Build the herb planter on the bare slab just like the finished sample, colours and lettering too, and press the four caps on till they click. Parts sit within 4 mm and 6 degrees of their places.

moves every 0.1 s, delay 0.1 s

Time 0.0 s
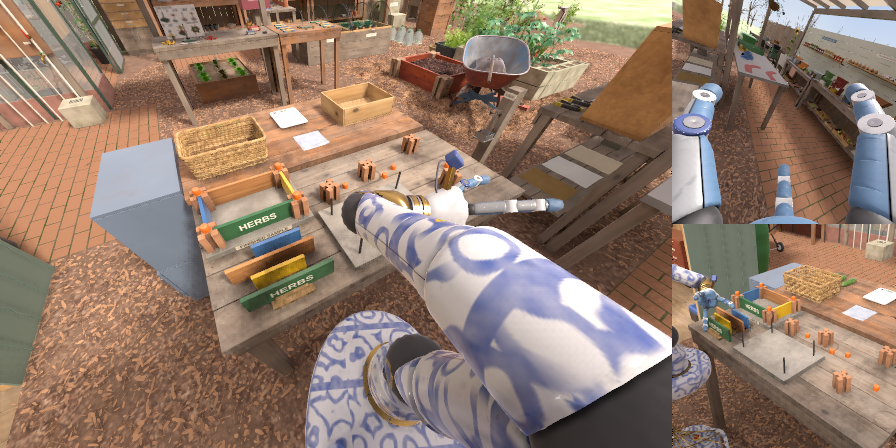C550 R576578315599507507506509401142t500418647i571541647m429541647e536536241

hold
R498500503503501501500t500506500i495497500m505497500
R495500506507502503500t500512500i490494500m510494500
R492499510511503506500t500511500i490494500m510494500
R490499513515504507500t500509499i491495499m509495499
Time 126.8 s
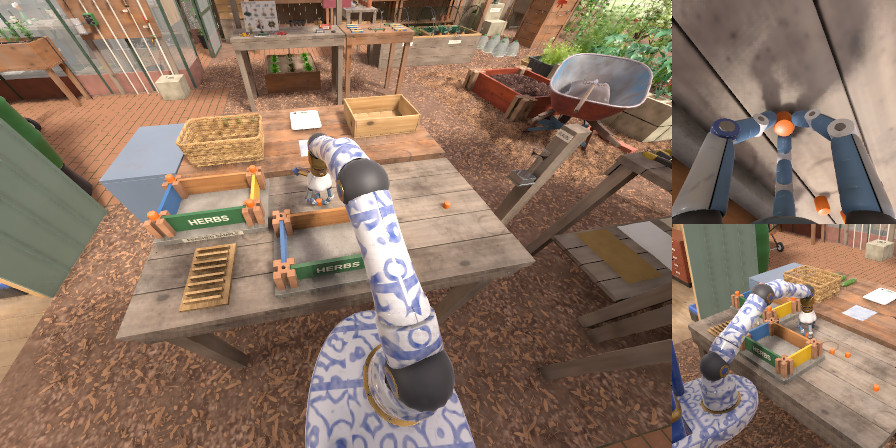C550 R485660407493599509577500564023t500481647i516509646m483510647e514573327

Ri496498500
Rt500506498i493496497m508496497
Rt500516492i481489488m520489489
Rt500523487i473484479m529484480
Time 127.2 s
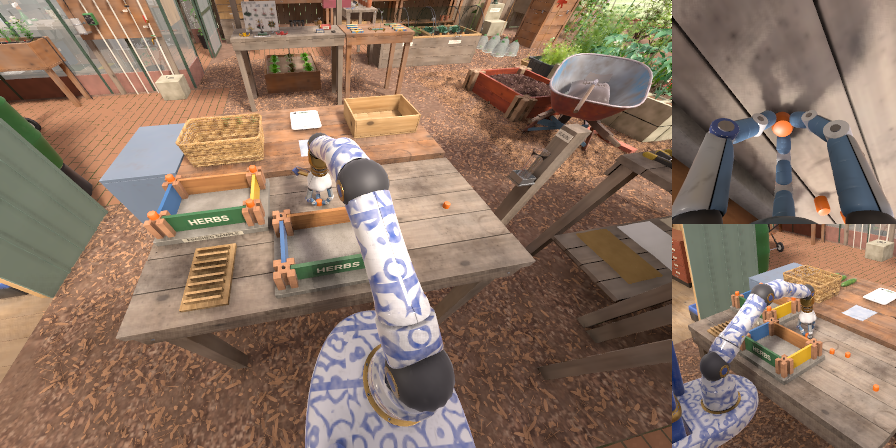C550 R485660407493599509577500564020t500482647i514508647m483510647e514573327

Rt500522487
Rt500521488
Ri474485481
Rm527484481
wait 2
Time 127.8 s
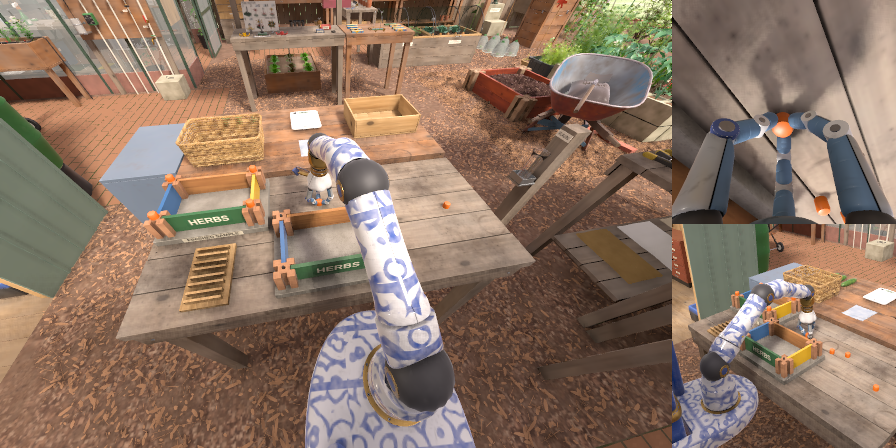C550 R485660407493599509577500564017t500483645i512507646m484509646e514573327

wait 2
R500492500
R500479500
R500471499
R500472499
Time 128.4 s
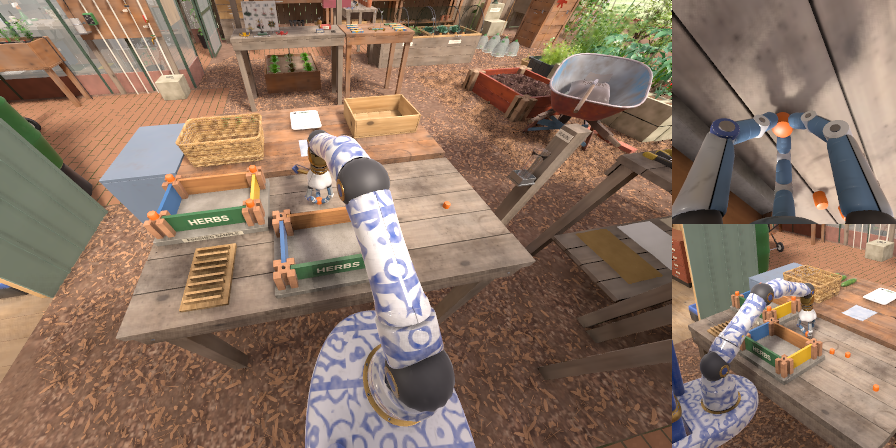C550 R485656407493599509577500564017t500483645i512507646m484509646e514571326

R500480500
hold
R501498500
hold
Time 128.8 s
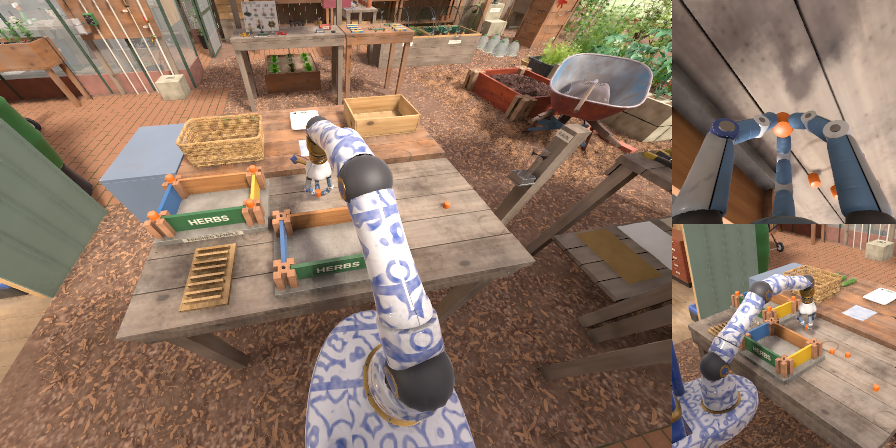C550 R485648407493599509577500564017t500483645i512507646m484509646e515569325

hold
R496489493501500501500
R492478485503500501500
R488467478504500501500
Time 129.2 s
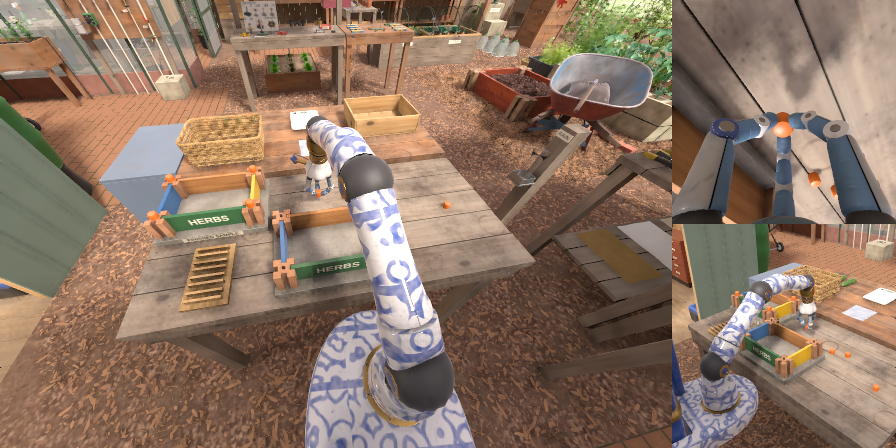C550 R485646406492599510577500564017t500483645i512507646m484509646e515568323

R486463474504500501500
R484468469503500501500t500522488i473485480m530483479
R480477463502500501500m529484480
R477488460t500521489i474486481m528484480
